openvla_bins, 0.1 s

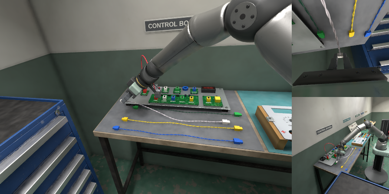R -98 10 713, -63 57 53, -30 45 -84, 17. Base. Camera 438, -10 -86 -49

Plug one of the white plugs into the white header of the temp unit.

137 121 124 114 141 139 0 128 128 128
